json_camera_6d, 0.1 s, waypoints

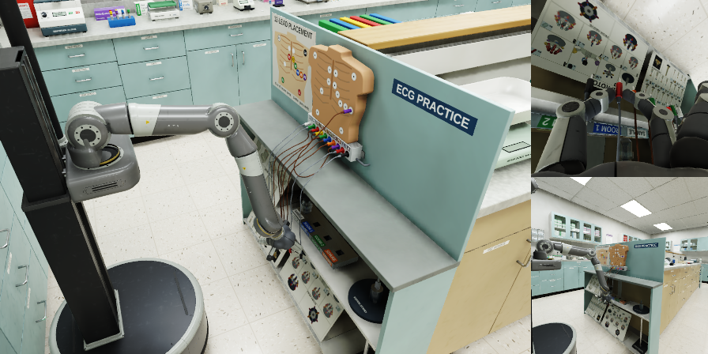R 99 288 1606, 32 46 83, -82 -29 49, 10, tips 0 -19 176, 30 125 157, 0 15 178, -30 125 157. Base. Camera 1580, -2 -83 -56
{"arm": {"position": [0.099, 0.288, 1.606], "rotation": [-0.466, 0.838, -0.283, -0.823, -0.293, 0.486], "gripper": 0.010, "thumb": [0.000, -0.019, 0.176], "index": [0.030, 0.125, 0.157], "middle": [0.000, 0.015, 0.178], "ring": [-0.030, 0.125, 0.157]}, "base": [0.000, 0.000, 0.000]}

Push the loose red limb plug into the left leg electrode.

{"arm": {"position": [0.099, 0.288, 1.606], "rotation": [-0.466, 0.838, -0.283, -0.823, -0.294, 0.486], "gripper": 0.002, "thumb": [0.000, -0.014, 0.176], "index": [0.030, 0.124, 0.156], "middle": [0.000, 0.010, 0.178], "ring": [-0.030, 0.125, 0.157]}, "base": [0.000, 0.000, 0.000]}
